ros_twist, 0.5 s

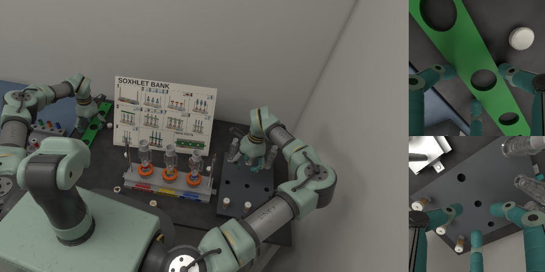R 556 -278 151, 0 1 -100, 64 -77 0, 44, tips 0 -30 146, 26 15 146, -26 15 146. L 594 434 14, 0 0 -100, 19 -98 0, 64, tips 0 41 147, 33 -21 146, -34 -21 146. Base. Camera -136 -253 1008, 66 14 -74, 32 -94 10

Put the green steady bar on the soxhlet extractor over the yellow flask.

right_twist: {linear: {x: 0.000, y: 0.001, z: 0.000}, angular: {x: 0.00, y: 0.00, z: 0.00}}
right_gripper: {position: 0.043}
right_thumb: {thumb_x: 0.000, thumb_y: 0.000, thumb_z: 0.000}
right_index: {index_x: 0.000, index_y: 0.000, index_z: 0.000}
right_middle: {middle_x: 0.000, middle_y: 0.000, middle_z: 0.000}
left_twist: {linear: {x: -0.004, y: -0.028, z: 0.173}, angular: {x: 0.00, y: 0.00, z: 0.32}}
left_gripper: {position: 0.048}
left_thumb: {thumb_x: 0.000, thumb_y: 0.000, thumb_z: 0.000}
left_index: {index_x: 0.001, index_y: 0.002, index_z: 0.000}
left_middle: {middle_x: -0.001, middle_y: 0.002, middle_z: 0.000}
cmd_vel: {linear: {x: 0.000, y: 0.000}, angular: {z: 0.000}}
